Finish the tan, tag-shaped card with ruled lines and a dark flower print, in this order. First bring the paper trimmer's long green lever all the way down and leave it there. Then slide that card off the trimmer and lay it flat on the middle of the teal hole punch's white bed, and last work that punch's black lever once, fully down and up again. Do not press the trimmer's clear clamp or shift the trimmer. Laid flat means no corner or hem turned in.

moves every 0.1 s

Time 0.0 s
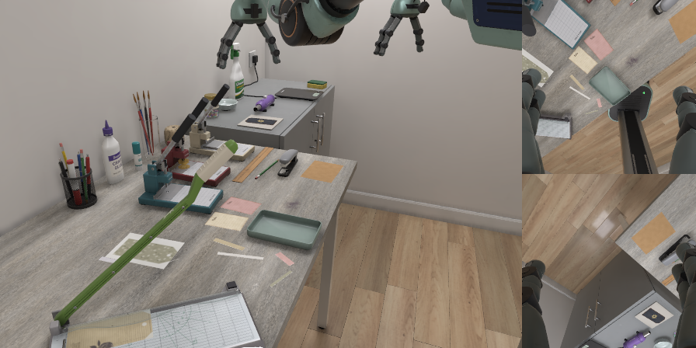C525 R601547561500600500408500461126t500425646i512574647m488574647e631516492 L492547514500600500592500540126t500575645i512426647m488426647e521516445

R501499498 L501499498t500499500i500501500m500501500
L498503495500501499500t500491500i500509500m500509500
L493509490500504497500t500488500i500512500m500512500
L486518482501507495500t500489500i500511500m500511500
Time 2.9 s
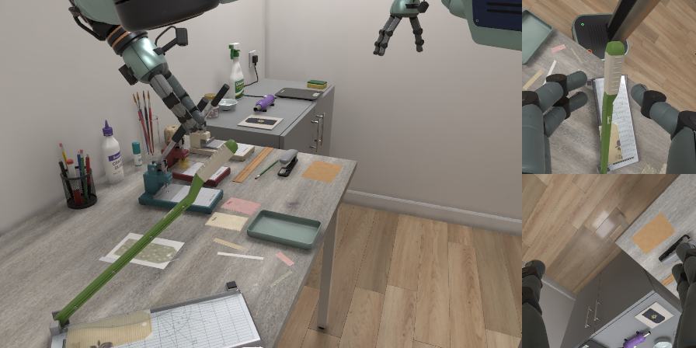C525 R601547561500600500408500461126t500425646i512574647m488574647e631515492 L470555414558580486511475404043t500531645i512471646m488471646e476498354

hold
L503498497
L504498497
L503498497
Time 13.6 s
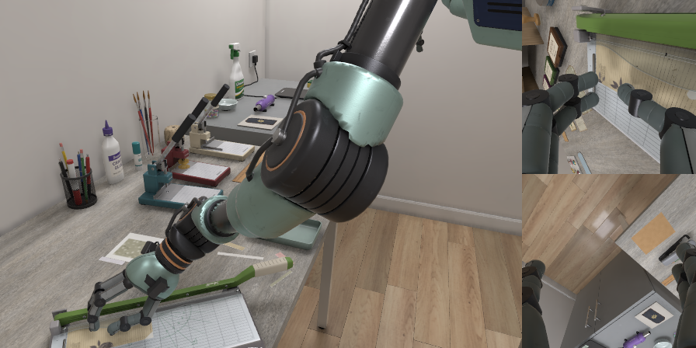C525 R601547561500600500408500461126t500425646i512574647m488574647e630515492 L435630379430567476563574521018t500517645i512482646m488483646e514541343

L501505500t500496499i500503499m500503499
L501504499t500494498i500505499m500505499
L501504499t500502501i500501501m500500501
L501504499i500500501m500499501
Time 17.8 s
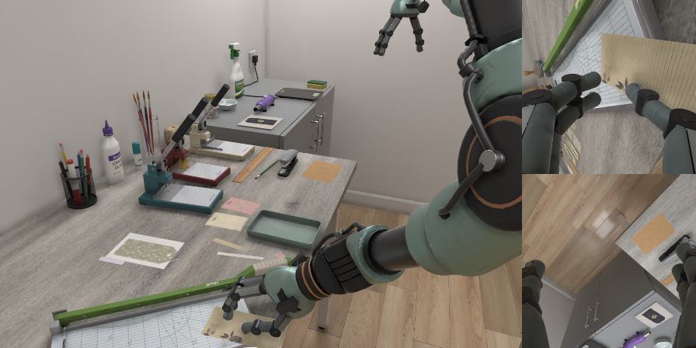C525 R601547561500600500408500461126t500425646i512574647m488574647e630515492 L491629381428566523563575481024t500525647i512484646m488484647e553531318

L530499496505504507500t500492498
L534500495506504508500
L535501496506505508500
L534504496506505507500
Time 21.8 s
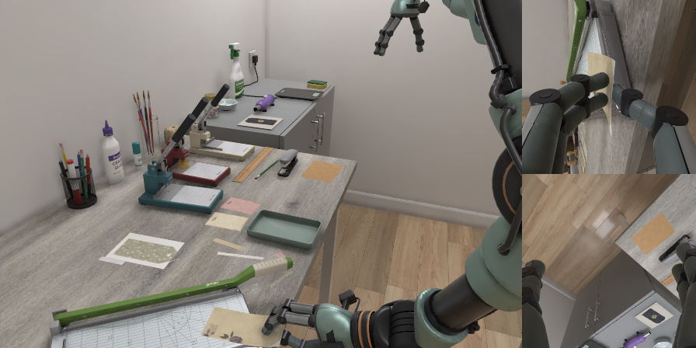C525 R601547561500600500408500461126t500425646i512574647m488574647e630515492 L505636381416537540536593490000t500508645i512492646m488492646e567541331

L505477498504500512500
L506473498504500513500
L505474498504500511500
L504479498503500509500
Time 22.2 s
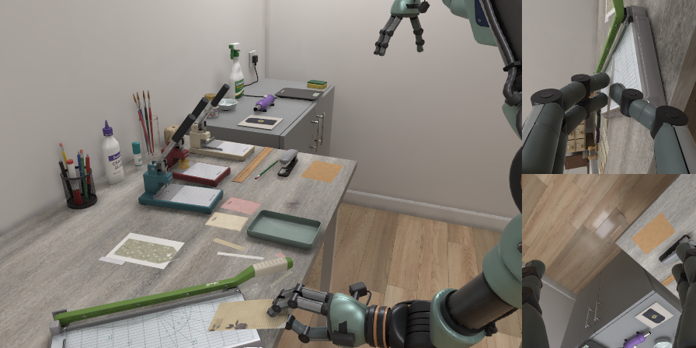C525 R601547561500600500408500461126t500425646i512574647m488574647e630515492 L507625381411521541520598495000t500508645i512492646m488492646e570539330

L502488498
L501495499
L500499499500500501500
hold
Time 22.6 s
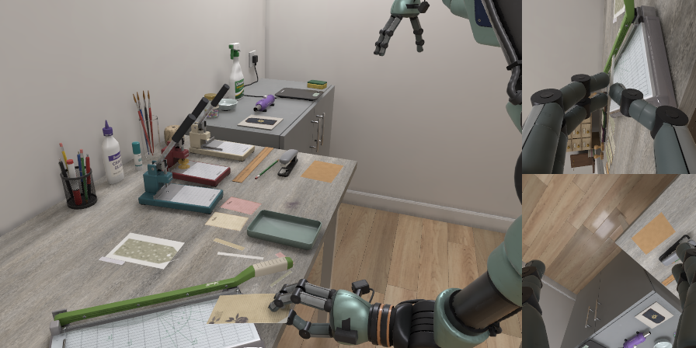C525 R601547561500600500408500461126t500425646i512574647m488574647e630515492 L507623380410517541517598495000t500508645i512492646m488492646e571538330

hold
hold
hold
L495496506501500502500
L488492514501500503500
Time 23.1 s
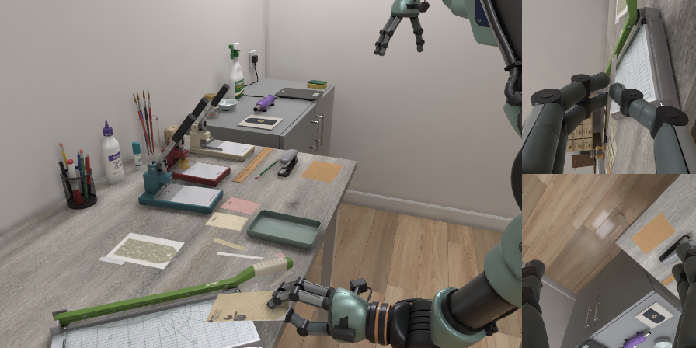C525 R601547561500600500408500461126t500425646i512574647m488574647e630515492 L506622382410515541515599496000t500508645i512492646m488492646e571539330

L479487523502500505500
L473483530502500506500
L469480535502500507500
L469479537501499507500
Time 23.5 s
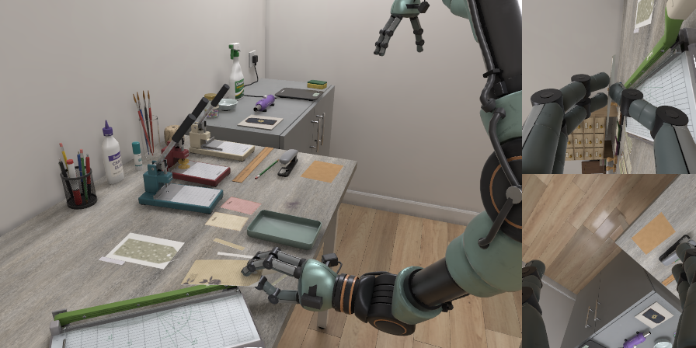C525 R601547561500600500408500461126t500425646i512574647m488574647e630515492 L494615395409507541507600498000t500508645i512492646m488492646e566543333

L472479537500498505500
L472479540500498504500
L473481541499498502500
L475483542498498501500
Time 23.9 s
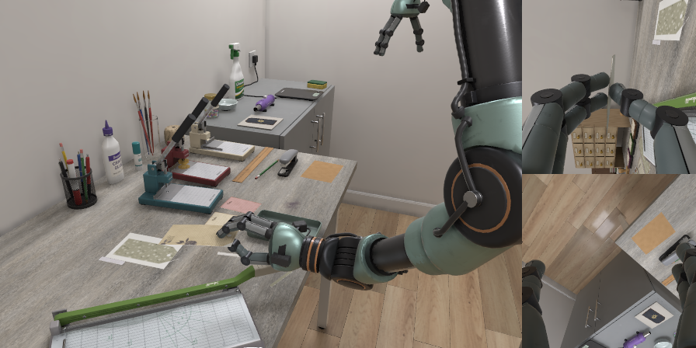C525 R601547561500600500408500461126t500425646i512574647m488574647e630515492 L482607412408503538502600497000t500508645i512492646m488492646e560547338

L478484545497498499500
L481486546497498497500
L484487549497499495500
L487489550497500494500
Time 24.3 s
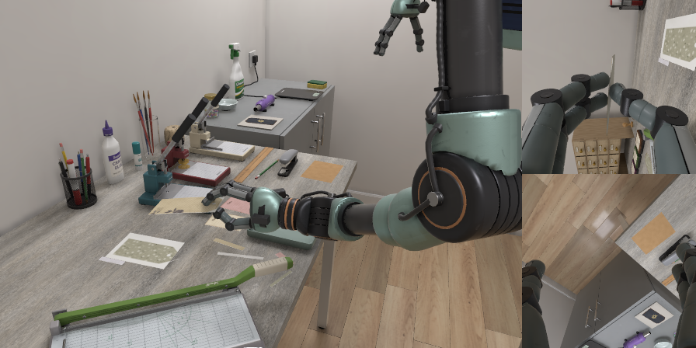C525 R601547561500600500408500461126t500425646i512574647m488574647e630515492 L474601432407509536507600493000t500508645i512492646m488492646e556553348

L491490551497500493500
L494490551498500493500
L496489552499500492500
L497488551499501492500
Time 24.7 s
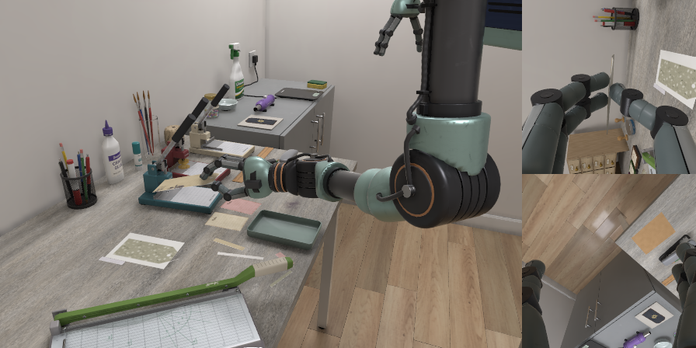C525 R601547561500600500408500461126t500425646i512574647m488574647e631515492 L471598454409519535517598490000t500509645i512492646m488492646e555557363

L499487552499501491500
L501487550500501491500
L503485549500501491500
L504483549500501491500
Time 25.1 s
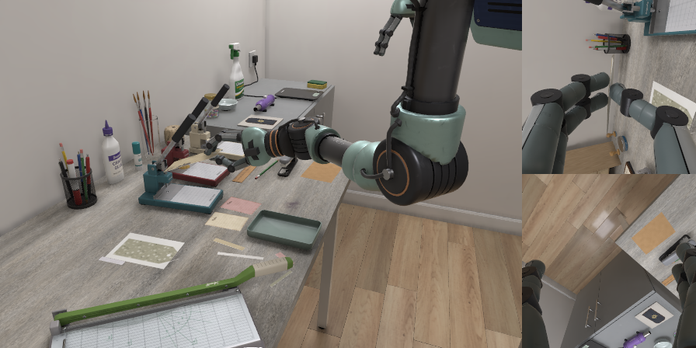C525 R601547561500600500408500461126t500425646i512574647m488574647e631515492 L472592476412531536529595490000t500509645i512492646m488492646e554559380

L505482547500501491500
L506481545500501491500
L506484535500501493500
L505488522500501495500
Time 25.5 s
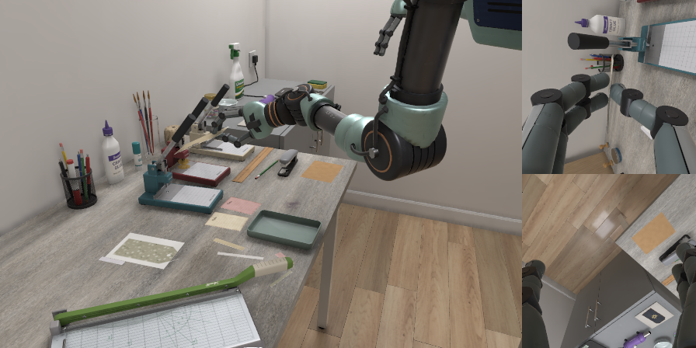C525 R601547561500600500408500461126t500425646i512574647m488574647e631515492 L474586493416540537539591489000t500509645i512492646m488492646e553557396

L504493511
hold
hold
hold
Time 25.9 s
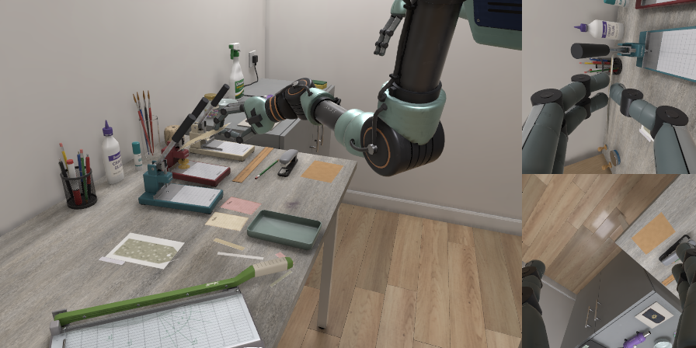C525 R601547561500600500408500461126t500425646i512574647m488574647e631515492 L474585495417542537541591489000t500509645i512492646m488492646e553557399

hold
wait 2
R501503498e500503501 L500503499e498504501
R501510498e500510501 L500510498e498511501
R500518498e500517501 L500518499e498518501
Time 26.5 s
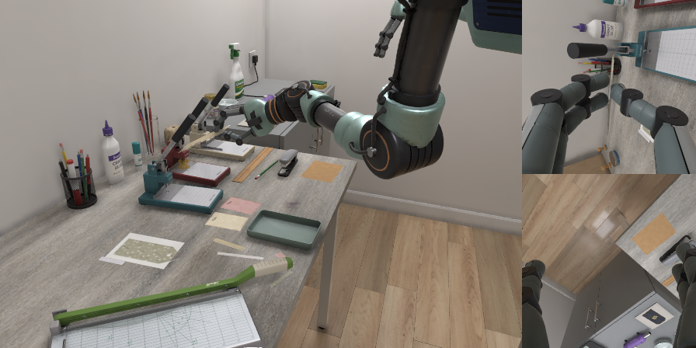C525 R601549561500600500408500461126t500425646i512574647m488574647e631518492 L474587495417542538541591489000t500509645i512492646m488492646e553559399

R500524499e500520501 L500524499e498521501
R500526499e500521500 L500525500e498522501
R500523499e500521500 L500523499e498521501
R500520499e500519501 L501520499e499521501
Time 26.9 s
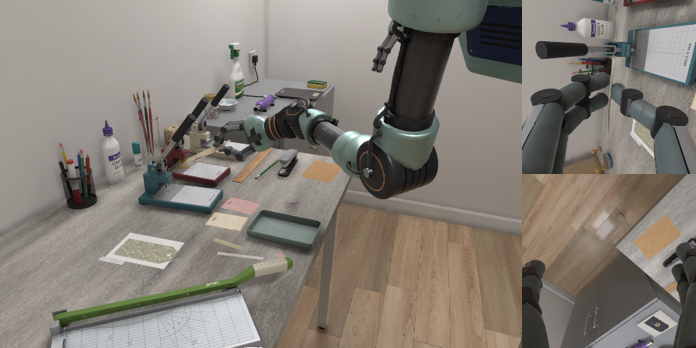C525 R601560561500600500408500461126t500425646i512574647m488574647e631527492 L474598495417542538541591489000t500509645i512492646m488492646e553568399

R501521498e500520501 L501521498e499522501
R501519498e500519501 L501520499e499521501
R501520499e500519501 L500520499e498521501
R500519499e499518501 L500519500e498521501
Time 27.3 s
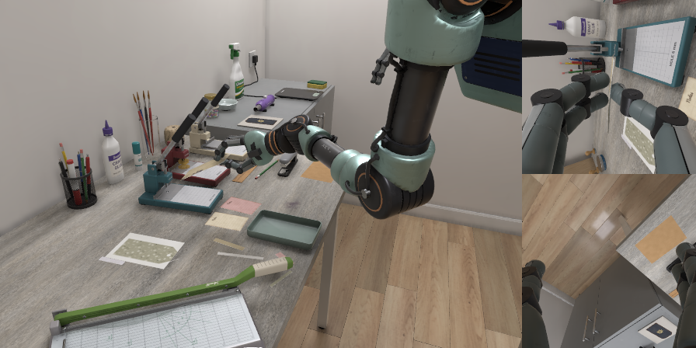C525 R601568561500600500408500461126t500425646i512574647m488574647e631536492 L474607495417542538541591489000t500509645i512492646m488492646e553577399

R500521499e499520501 L500521499e498522501
R500518498e499519501 L500518499e499522501
R500512498e499516502 L501513499e500520501
R501504499
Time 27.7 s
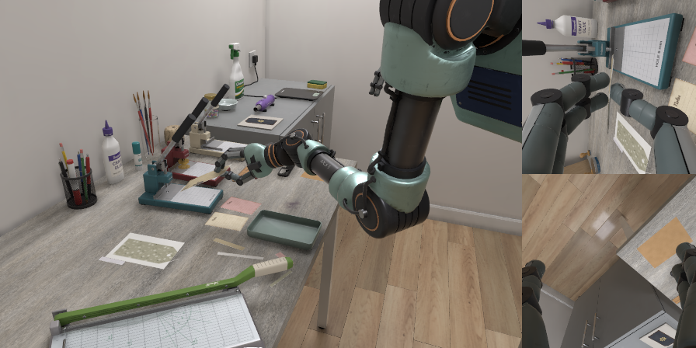C525 R601576561500600500408500461126t500425646i512574647m488574647e631545492 L474615495417542538541591489000t500509645i512492646m488492646e553586399

R501500499
hold
hold
hold
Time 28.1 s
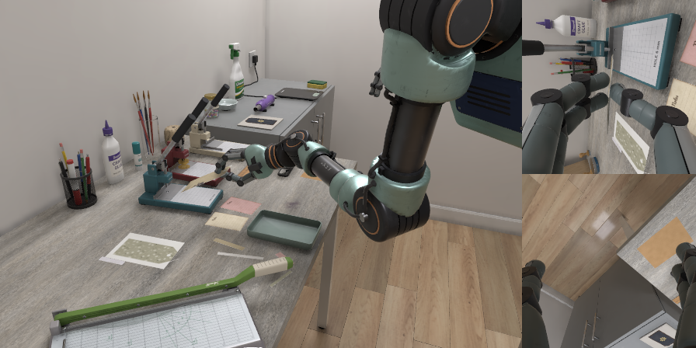C525 R601577561500600500408500461126t500425646i512574647m488574647e631545492 L474615495417542538541591489000t500509645i512492646m488492646e553587399

hold
hold
L495505504500501498500
L491511510500501497500
L487516516499500496500
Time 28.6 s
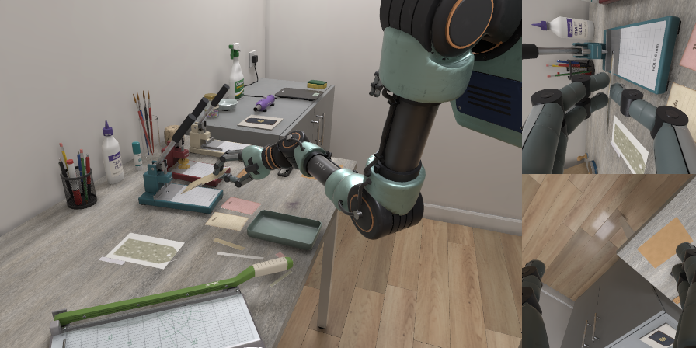C525 R601577561500600500408500461126t500425646i512574647m488574647e631545492 L472617497418543538542590489000t500509645i512492646m488492646e550586401

L486519518499500495500
L484520519499501494500
L485519517499501494500
L487515512499500494500
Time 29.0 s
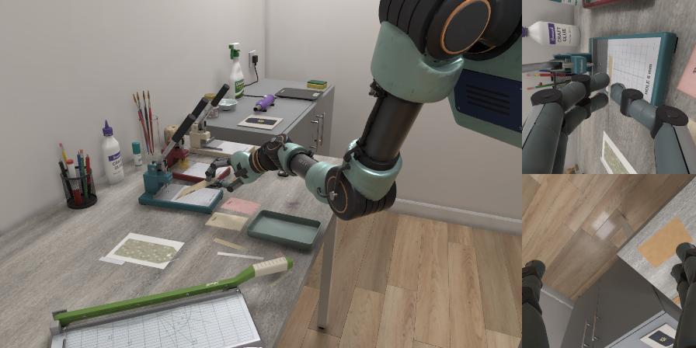C525 R601577561500600500408500461126t500425646i512574647m488574647e631545492 L466626505422550537549586487000t500509645i512493646m488492646e541582410

L489512508499500494500
L489510505498500495500
L489510503498501494500
L490509502499501494500
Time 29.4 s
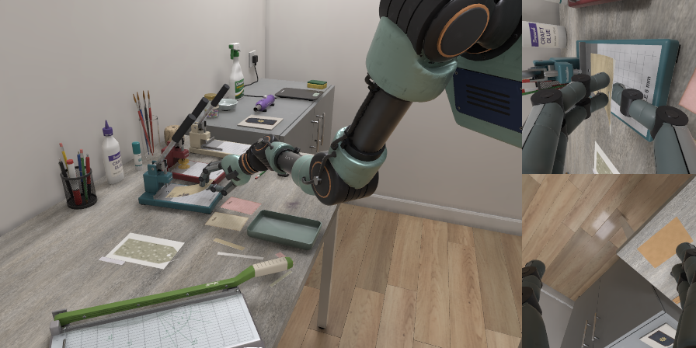C525 R601577561500600500408500461126t500425646i512574647m488574647e631545492 L461632508426557536556582485000t500509645i512492646m488492646e535579415

L490507502499500495500
L495504501499500497500
hold
hold
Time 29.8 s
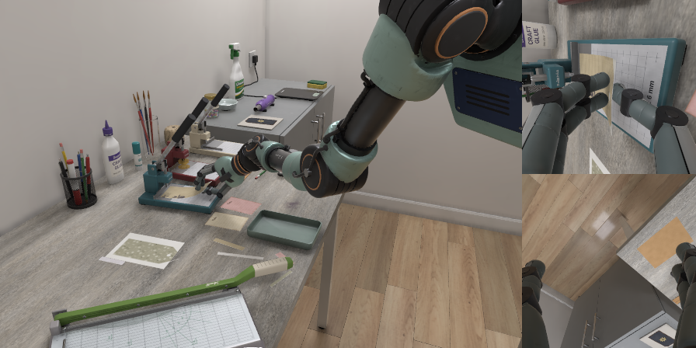C525 R601577561500600500408500461126t500425646i512574647m488574647e631545492 L458634509429561536559579484000t500509645i512492646m488492646e532577417

hold
L500499498
hold
L500499498
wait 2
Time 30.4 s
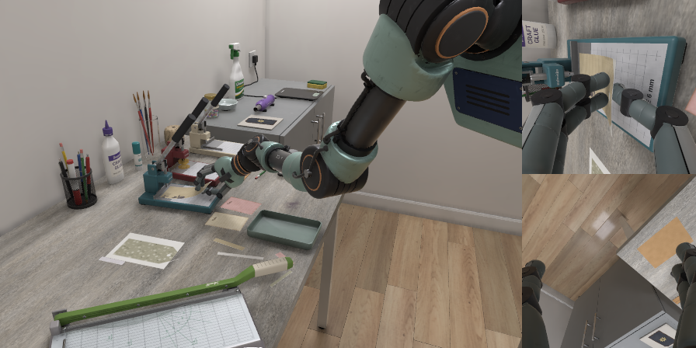C525 R601577561500600500408500461126t500425646i512574647m488574647e631545492 L458634509429561536559579484000t500509645i512492646m488492646e532577417

hold
L500498499499500495500t500507501i500493501m500493501
L499498499497500490500t500508501i500492501m500492501
L498498499497500487500t500508500
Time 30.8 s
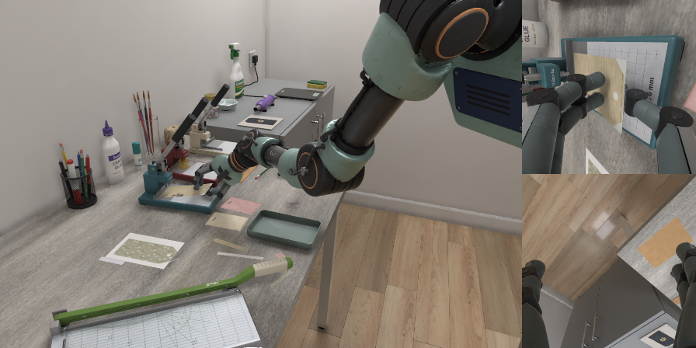C525 R601577561500600500408500461126t500425646i512574647m488574647e631545492 L458634508435568534566573482011t500515646i512487647m488487647e530577417

L498499499496500485500t500502500i500498500m500498500
L498499499496500484500
L498499501496500484500t500498500
L498501500495500484500m500501500
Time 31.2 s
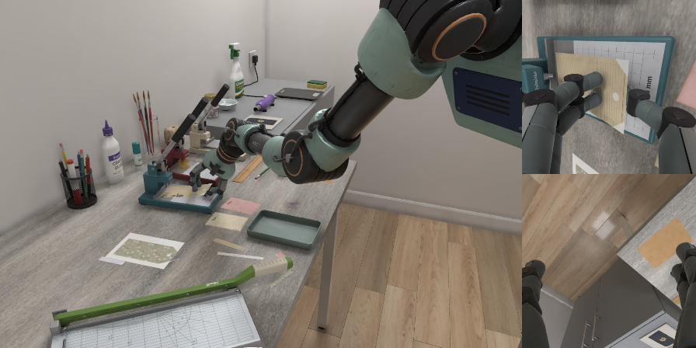C525 R601577561500600500408500461126t500425646i512574647m488574647e631545492 L457635509452582530581555479012t500515646i512486647m488486647e523572421

L498500500495500485500
L498499499496500486500
L499499499497500488500
L500499499499500493500
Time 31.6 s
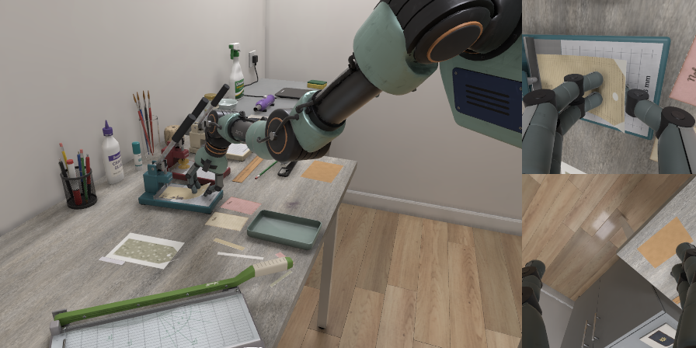C525 R601577561500600500408500461126t500425646i512574647m488574647e631545492 L457636509468591525589538476011t500514645i512486647m488486647e516564427

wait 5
Lt500501501
L502499499
hold
L501499499t500502500
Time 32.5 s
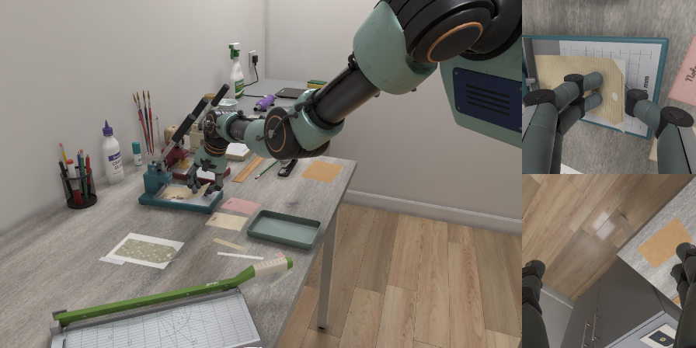C525 R601577561500600500408500461126t500425646i512574647m488574647e631545492 L457636509469592525590537476011t500514646i512486647m488486647e515564427

hold
L501498499t500511500i500493500m500493500
L503498498t500520500i500486500m500486500
L504498498t500521500
L505498497t500519500
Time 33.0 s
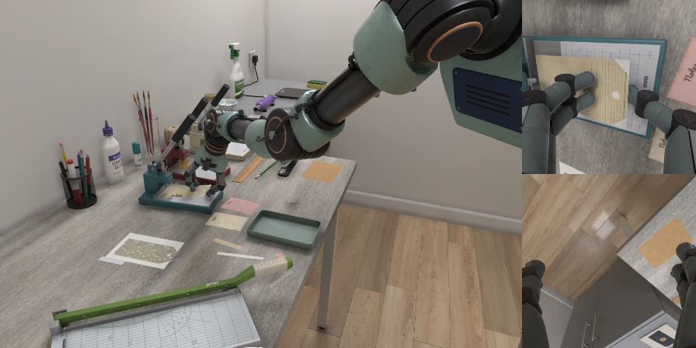C525 R601577561500600500408500461126t500425646i512574647m488574647e631545492 L458635509469591526590537476033t500526645i512476647m488476647e516564427

Lt500514500
L504501497t500510500
L505500497
L506498497t500505501
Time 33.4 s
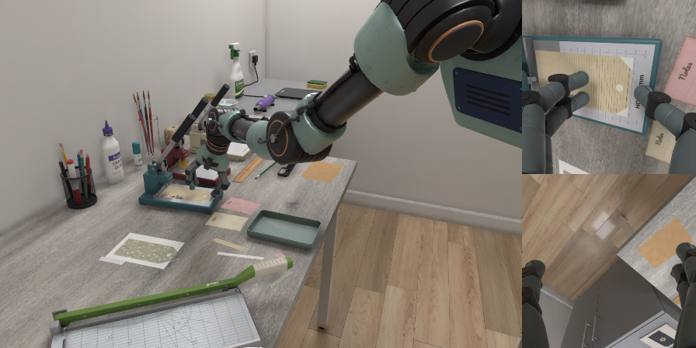C525 R601577561500600500408500461126t500425646i512574647m488574647e631545492 L459634509469592525590537476045t500534644i512472647m488472647e517566425

L509494496t500503502
L512489495t500501502
L514485495t500495501
L514484495t500492500
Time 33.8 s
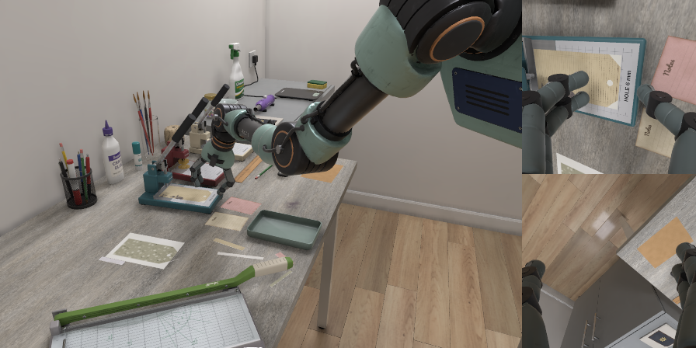C525 R601577561500600500408500461126t500425646i512574647m488574647e631545492 L463631507469592525590537476048t500537646i512472647m488472647e519570422

L516481496499500499500
L517477497498499498500t500495500
L519468498498498498500
L520455498498498500500
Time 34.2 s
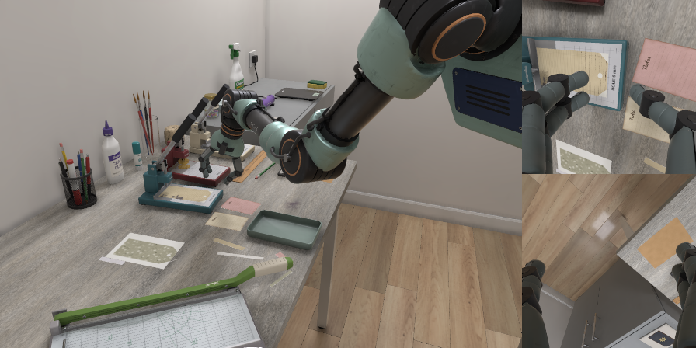C525 R601577561500600500408500461126t500425646i512574647m488574647e631545492 L470621506470593523591535477040t500529646i512472647m488472647e523572421

L516444498498497504500
L510439497500495509500
L501438496502493513500
L493438496502493515500
